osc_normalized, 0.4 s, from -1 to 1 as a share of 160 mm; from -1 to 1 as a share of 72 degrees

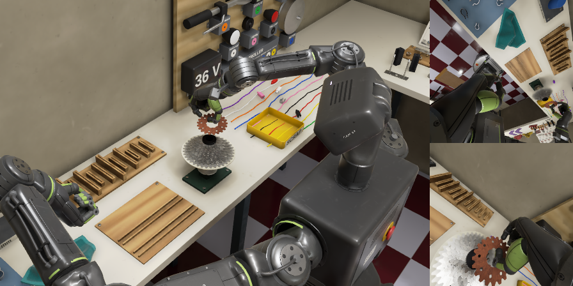R 537 -166 179, 0 1 -100, 100 6 1, 12, tips 18 27 107, 18 64 108, 6 44 69, -10 41 62, -21 40 56. L 419 320 324, -3 -98 -20, 11 -21 97, 0, tips 32 -78 94, 29 -110 121, 5 -40 64, -10 -37 59, -22 -38 55. Base. Camera -211 768 1067, 47 -62 -63, -77 -64 5

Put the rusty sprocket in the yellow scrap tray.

[-0.102, -0.572, 0.002, 0.000, -0.003, -0.179, 1.00, -0.007, 0.001, -0.003, 0.000, 0.000, 0.000, 0.000, 0.000, 0.000, 0.000, 0.000, 0.000, 0.000, 0.000, 0.000, 0.000, 0.000, 0.000, 0.000, 0.000, 0.000, 1.00, 0.000, 0.000, 0.000, 0.000, 0.000, 0.000, 0.000, 0.000, 0.000, 0.000, 0.000, 0.000, 0.000, 0.000, 0.000, 0.000, 0.000, 0.000]
